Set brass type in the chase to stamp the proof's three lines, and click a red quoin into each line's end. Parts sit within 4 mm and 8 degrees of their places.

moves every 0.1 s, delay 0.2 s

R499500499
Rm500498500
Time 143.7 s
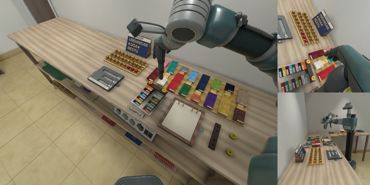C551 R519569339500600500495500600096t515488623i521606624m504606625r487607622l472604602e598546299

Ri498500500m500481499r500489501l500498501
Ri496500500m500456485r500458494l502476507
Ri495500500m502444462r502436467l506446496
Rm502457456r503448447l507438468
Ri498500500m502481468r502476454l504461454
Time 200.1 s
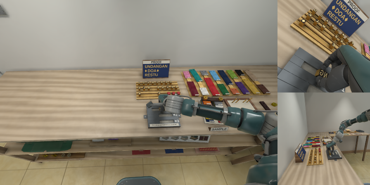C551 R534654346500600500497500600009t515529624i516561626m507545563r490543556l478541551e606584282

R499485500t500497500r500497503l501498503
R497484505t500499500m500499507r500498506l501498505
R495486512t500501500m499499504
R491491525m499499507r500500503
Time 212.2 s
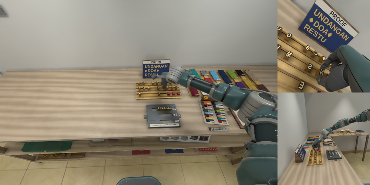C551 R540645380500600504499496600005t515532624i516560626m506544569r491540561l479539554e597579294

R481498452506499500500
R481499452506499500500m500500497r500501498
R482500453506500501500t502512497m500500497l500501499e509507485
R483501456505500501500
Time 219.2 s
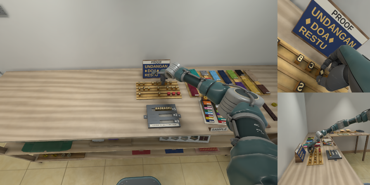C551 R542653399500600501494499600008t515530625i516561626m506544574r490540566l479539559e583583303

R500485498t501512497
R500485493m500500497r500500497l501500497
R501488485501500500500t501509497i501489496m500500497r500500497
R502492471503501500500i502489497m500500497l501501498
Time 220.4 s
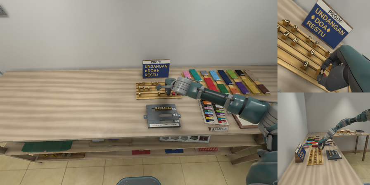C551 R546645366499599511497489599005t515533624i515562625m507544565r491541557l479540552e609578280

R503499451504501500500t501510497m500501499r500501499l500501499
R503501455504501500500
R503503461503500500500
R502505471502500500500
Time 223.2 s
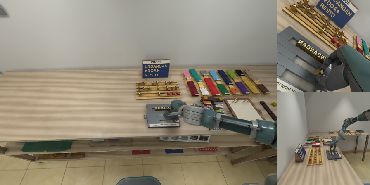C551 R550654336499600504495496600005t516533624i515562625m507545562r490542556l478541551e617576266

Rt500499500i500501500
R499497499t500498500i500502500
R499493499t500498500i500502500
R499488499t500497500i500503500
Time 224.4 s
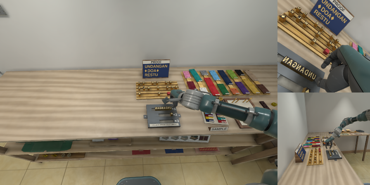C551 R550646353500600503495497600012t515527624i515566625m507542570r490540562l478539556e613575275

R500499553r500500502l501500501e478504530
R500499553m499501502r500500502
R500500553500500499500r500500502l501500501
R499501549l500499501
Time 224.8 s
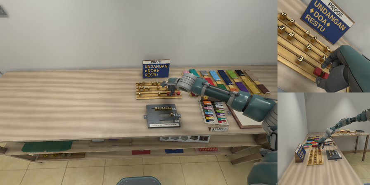C551 R550645376499600502495498600013t515527624i515566625m507542573r490540565l479540559e604577288

R499500543
R500501530500501500500
R500500518
R500500507
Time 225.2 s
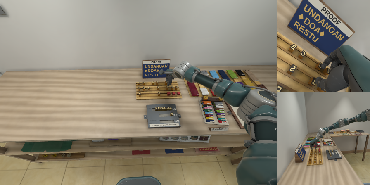C551 R550646394500600500495500600013t515527624i515567625m506543574r490540566l478539560e592578298

R500499501501500499500
hold
hold
R499500499
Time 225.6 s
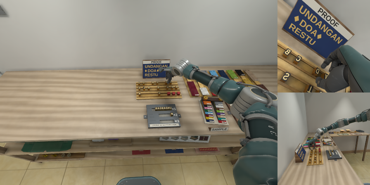C551 R550646397500600501495499600013t515527624i515567625m506543574r490540566l478539560e591579300

hold
R498503501
R498508505
R498513506
R499514504500500500500
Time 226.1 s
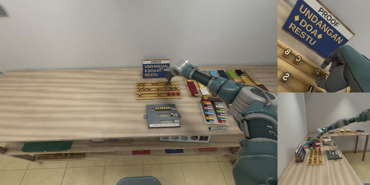C551 R550648398500600501495499600013t515527624i515567625m506543574r490540566l478539560e589580301

R499511500
R500504499
R499500499500500500500
R499499499
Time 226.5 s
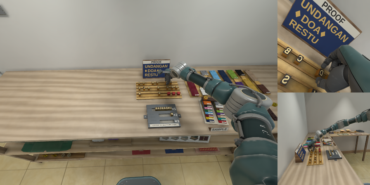C551 R550652399500600501495499600013t515527624i515567625m506543574r490540566l478539560e587582301

hold
Rt500504500i500495500
R499500498
Rt500504500i500495500
R499500499t500503500i500494500
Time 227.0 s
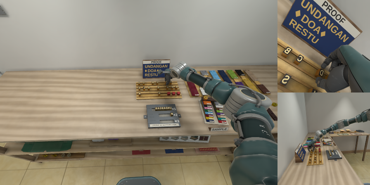C551 R550652399500600500495500600010t515529624i515565626m506543574r490540566l478539560e586582301

Rt500503500i500496500
Ri500496498
R499498498t500507498i501493497m500500498r500501498l501501498
R499495498t501511496i502489496m500500497r500500497
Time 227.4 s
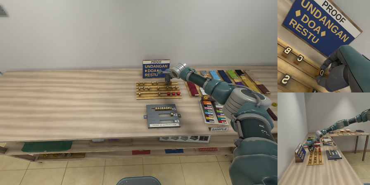C551 R550653399500600500495500600007t515530625i515561626m506543574r490540566l478539560e586582302

R499490499i502490497l501501497e502493501
R499485499t501512497i502489497m500500497r500500497
R499484496t501511497m500500497r500500497l500500498
R499487489501500500500m500500497r500500497l500500498
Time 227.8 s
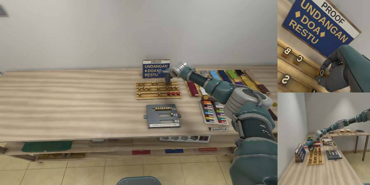C551 R550651399500600500495500600005t515531624i516560625m506543572r490540564l479540557e587581301

R498490478502500500500
R497494464503500500500m500500497r500500497l500501498
R496497454504500501500
R495499450504500501500
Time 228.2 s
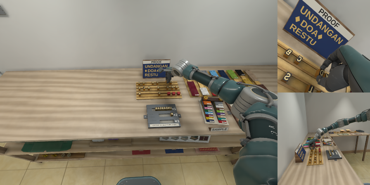C551 R550646395500600502495498600005t515532624i516560625m506544569r490540560l479540555e592578298

R495499450504500500500m500500497r500501498l500501498e525499472
R495500450504500500500e523498472
R495500450504501500500e521498472
R495499450504501500500m500501498r499501499l500500499
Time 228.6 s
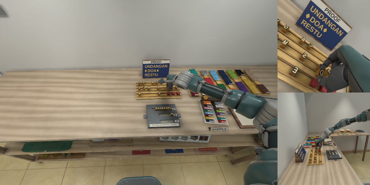C551 R548645376500600508495492600005t515532624i516560625m506544566r490540558l478541553e604579287

R495499450504500500500
R495499450504500501500
R496500452504500501500t502511497r500502499
R496502457503500500500
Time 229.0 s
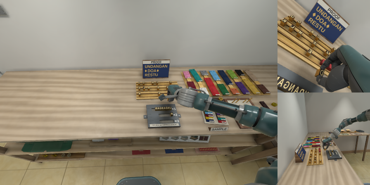C551 R547645355500599515496485599006t515532624i516560625m506545563r490541557l478542551e613578275

R496504466503500500500
R497506477
R498505486
hold
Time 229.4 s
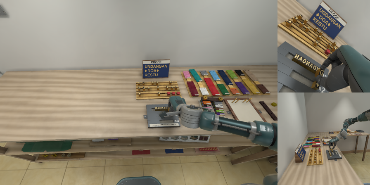C551 R546647337499598521497479598006t516532624i516560625m506545563r490543556l478542551e617579265

hold
hold
R500504500500500499500
R500508500501500498500
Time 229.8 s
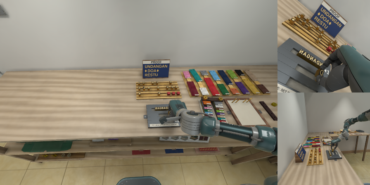C551 R545648335499598521497479598006t516532624i516560625m506545563r490543556l478542551e617579264

R500509499e499501503
R500507499
R500505500
R500504499
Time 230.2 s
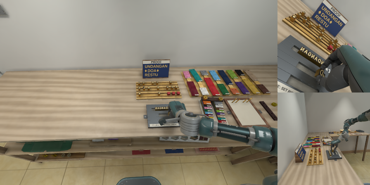C551 R546651335500598521496479598006t516532624i516560625m506545563r490543556l478542551e617579265

R500502498
R500501497499500500500
R500501499496500500500
R500502502492500500500
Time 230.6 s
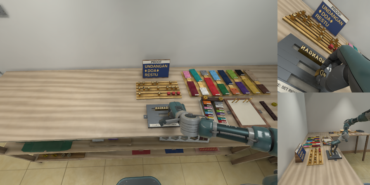C551 R546652335500598521496479598006t516532624i516560625m506545563r490543556l478542551e617580265

R500503504488500499500
R500503505486500499500
R500501503490500499500
hold
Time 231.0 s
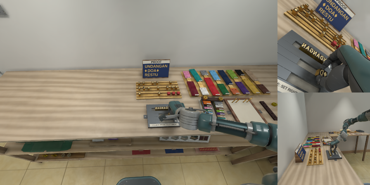C551 R547654336501600505496495600006t516532624i516560626m506545563r490543556l478542551e616579269

hold
hold
R499500499t500506499i500495499
Rt499500500i500499500
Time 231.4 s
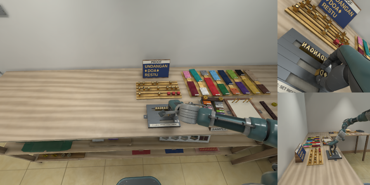C551 R547654336501600502496498600006t516532624i516560626m506545563r490543556l478542551e615578270

Rt500499500i500501500
Rt500498500i500501500
R500497499t500498500i500502500
R500493499t500497500i500503500
R499488499t500497500i500504500
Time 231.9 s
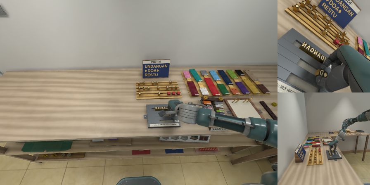C551 R547654336501600502496498600009t516529624i516562626m506545563r490543556l478542551e615578270

R498485500t500499500i499504500m500500502r500499502l500500502
R495484505m500499507r500498506l500499503
R491485512m500498508r500498504l501497504
R483490525m500500504r500497504l501498505
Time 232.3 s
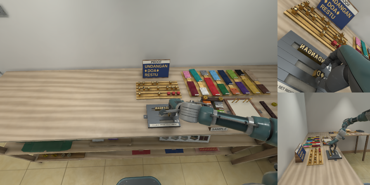C551 R547650336501600502496498600013t515527624i516565626m506545563r490543556l478542551e616577269

R476495536i500500499m500500502r500498504l500500503
R472498543t500499500m500500502l500500503e475510535
R472500543500500501500m500499504e471508536
R472500543r500500502
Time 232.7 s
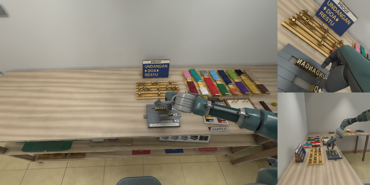C551 R541645346501600502496498600013t516527624i515567626m506544569r490539562l478539557e611579278

R472500543500500500500m500500502r500501501l501500501
R471499544500500500500m500501502r500501501l501500501
R471499544r500501501
R472499544l500500501e461501529
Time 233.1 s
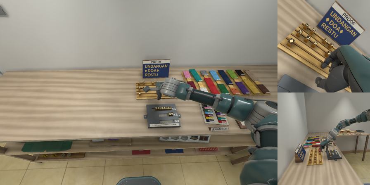C551 R527645367501600501496499600014t515526624i515567625m506543573r490540565l479539559e594584295

R472500543500500500500
R474500539
R477501534
R484501524
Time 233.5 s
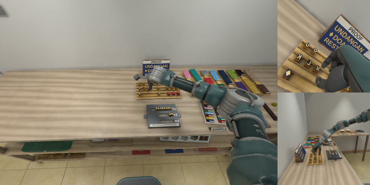C551 R517645383500600500496500600014t515527624i515567625m506543574r490540566l479539560e581584304

R490501515
R496500506
hold
R500499499
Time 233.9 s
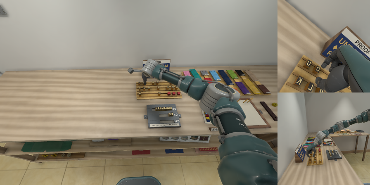C551 R510646395500600500496500600014t515527624i515567625m506543574r490540566l479539560e568584310

hold
R499500500
R499505503500501500500
R499510506
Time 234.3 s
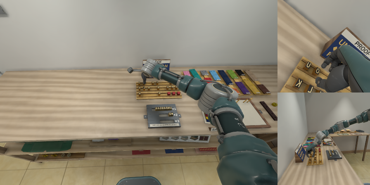C551 R510646395500600500496500600014t515527624i515567625m506543574r490540566l479539560e568584310

R498514505
R498513502500500501500
R499508499
R499502499500500500500
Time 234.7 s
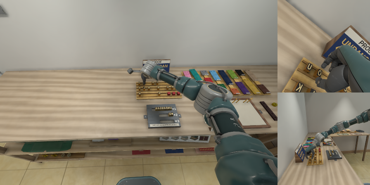C551 R510651397500600500497500600014t515527624i515567625m506543574r490540566l479539560e565587310

hold
hold
R500500498t500503500i500498500
Rt500505500i500496500
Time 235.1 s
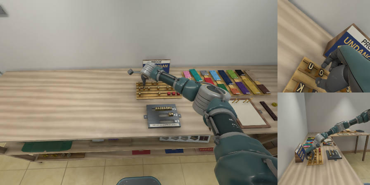C551 R510652398500600500497500600014t515527624i515567625m506543574r490540566l479539560e564587310

R499500499
R499500499t500504500i500496500
Rt499504500i500496500
R499499499t499504500i500496500
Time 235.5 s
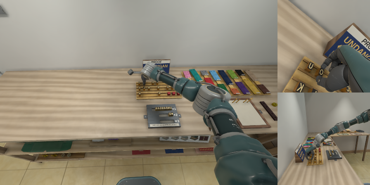C551 R510652398500600500497500600008t515531624i515564625m506543574r490540566l479539560e564587310

R499496499t500501499i500499499
R499492499t501505498i501495498m500500498r500500499l500500499
R500487499t502510497i502491497m500500497r500500497l501500497
R500485498500499500500t501511497i501490497e504491502
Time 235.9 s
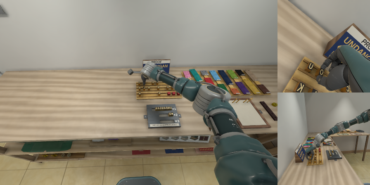C551 R510651397500600500497500600006t515532624i515562625m506544574r490540566l479539560e565587310

R501486495500495500500m500500497r500500497
R503489492500489500500i501490497m500500497r500500497l501500498
R507493484499479500500m500500497l500500498
R510496478498470500500m500500497r500500497l500500498
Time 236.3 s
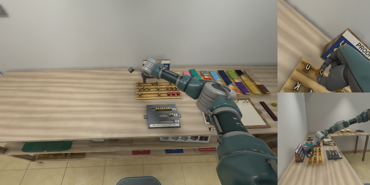C551 R511646396500600500489500599005t515533624i515562625m506544570r490540562l479539557e569584310

R513498474498464500500m500500497r500500497l500500498
R512499473498462499500
R512499472498462499500m500500497r500501497l500501498
R511499472498462499500
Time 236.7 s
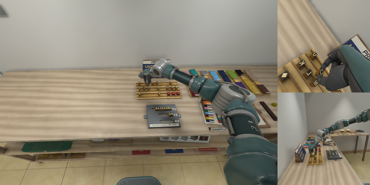C551 R516645386502600497444503583005t515533624i515562625m507544567r491540559l479539554e581582305

R513499472499461499500m500500497l500501498
R512499472499461499500
R513500472498461498500t501510497m500501498r499501499l500501499e503500498
R512500472498462498500e501498500
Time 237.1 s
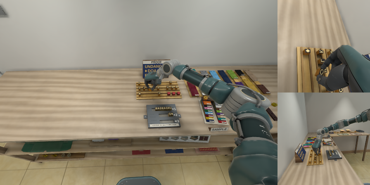C551 R521645375506600498409506541005t515533624i515562625m507544564r491541557l479541552e587582301

R512499472499462498500
R513499472500461498500r500502499
R513500471500461498500
R513500471499462498500
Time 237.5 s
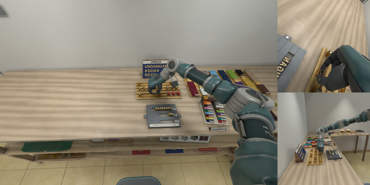C551 R527645364509600502401509487005t515533624i515562625m507545563r490542556l478541551e588582301

R513500471500462498500e500496502
R513500471501461497500e501494502
R514500471501461497500
R513499471501462498500
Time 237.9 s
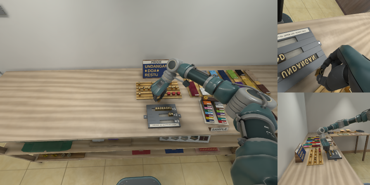C551 R532645353509599509423513437005t515533624i515562625m507545563r490543556l478541551e589580301

R514499472501462498500
R514500472501462498500
R512500474501465499500e508494496
R510501477501470499500
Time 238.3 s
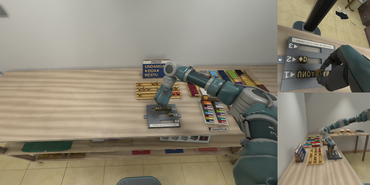C551 R538645342505599515468516406005t515533624i515562625m507545563r490543556l478541551e592579299

R508501484501478500500
R505502490501486500500
R502502495
hold
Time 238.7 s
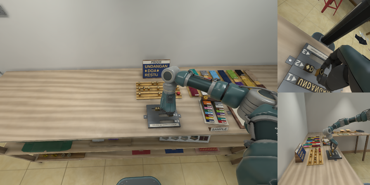C551 R542646335500598518502518402005t515533624i515562625m507545563r490543556l478541551e595577297

hold
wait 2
R499505498501499499500
R499510498
R499511498501500499500
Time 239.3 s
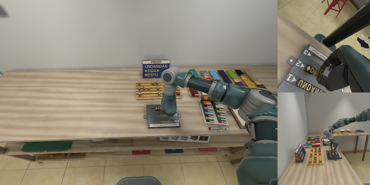C551 R542646335500598518503518402005t515533624i515562625m507545563r490543556l478541551e595578297

R499508499
R500505499
R500503499
R501502498
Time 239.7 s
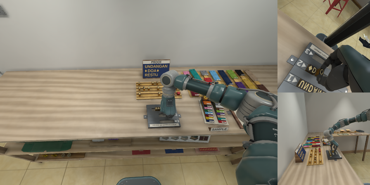C551 R542650334501598519503519402005t515533624i515562625m507545563r490543556l478541551e594579297

hold
R500502499496500500500
R500503501492500499500
R500504504488500499500
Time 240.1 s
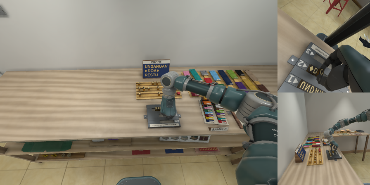C551 R543652334501598519503519402005t515533624i515562625m507545563r490543556l478541551e594580296

R500503505486500499500
R500502502490500500500
R499500500
hold
